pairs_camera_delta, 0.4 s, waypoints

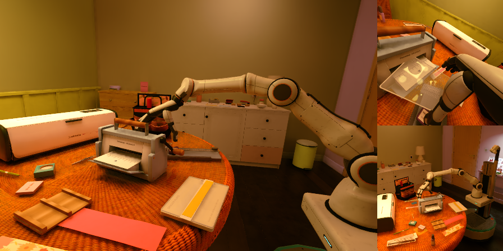R -156 57 908, -11 99 1, -99 -11 7, 136, tips 21 -27 169, 30 160 170, 5 160 171, -18 161 166, -40 158 138. Base. Camera 363, 5 -97 -24

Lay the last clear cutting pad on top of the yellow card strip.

position x=-3 y=+25 z=+2 rotation rx=+0.0 ry=+0.0 rz=+0.1 thumb thumb_x=+0 thumb_y=+0 thumb_z=+0 index index_x=+0 index_y=-1 index_z=+0 middle middle_x=+0 middle_y=+0 middle_z=+0 ring ring_x=+0 ring_y=+0 ring_z=+0 little little_x=+0 little_y=+0 little_z=+0 | base forward=+0 left=+0 turn_left=+0.0
